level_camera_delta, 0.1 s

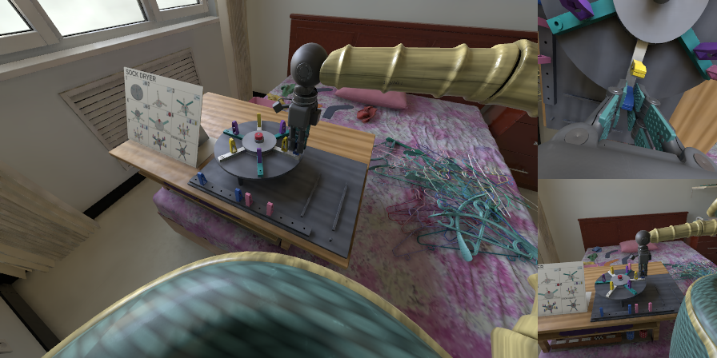R 94 376 471, 0 100 1, 48 -1 88, 13. Camera 524, 0 76 65, 100 0 0

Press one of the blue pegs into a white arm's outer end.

R499513500499500501487
